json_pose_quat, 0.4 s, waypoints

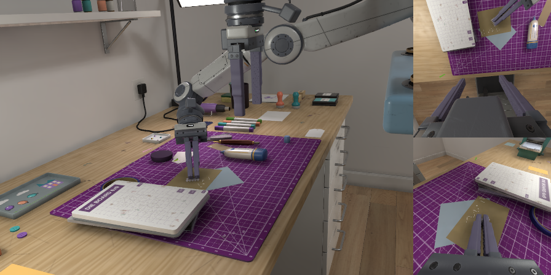R 769 71 19, -38 69 -61, 88 48 0, 4. L 591 149 216, 0 0 -100, 0 -100 0, 80. Camera 357 762 367, 45 -84 -31, -89 -45 -8
{"right": {"position": [0.769, 0.071, 0.019], "rotation": [0.379, -0.458, -0.773, -0.223], "gripper": 0.004}, "left": {"position": [0.591, 0.149, 0.216], "rotation": [0.001, 1.000, 0.000, 0.000], "gripper": 0.080}}

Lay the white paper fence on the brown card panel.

{"right": {"position": [0.769, 0.071, 0.018], "gripper": 0.014}}
